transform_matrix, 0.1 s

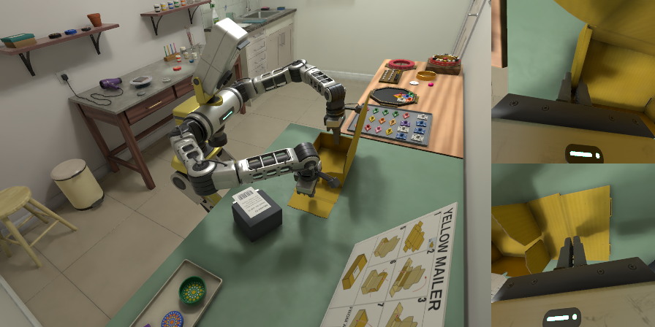R 537 -180 37, 5 31 -95, -1 -95 -31, 4. L 550 141 50, 17 0 -99, -3 -100 0, 9. Base. Camera 680 -802 672, -42 66 -62, 88 47 -10
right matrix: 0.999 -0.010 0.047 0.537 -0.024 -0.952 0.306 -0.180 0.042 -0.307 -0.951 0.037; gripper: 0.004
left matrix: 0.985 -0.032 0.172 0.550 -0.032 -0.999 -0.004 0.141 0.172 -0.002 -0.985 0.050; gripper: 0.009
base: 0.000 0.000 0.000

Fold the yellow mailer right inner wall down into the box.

right matrix: 0.998 -0.003 0.066 0.550 -0.028 -0.923 0.385 -0.224 0.060 -0.386 -0.921 0.034; gripper: 0.030
left matrix: 0.985 -0.028 0.173 0.550 -0.028 -1.000 -0.003 0.141 0.173 -0.002 -0.985 0.046; gripper: 0.000
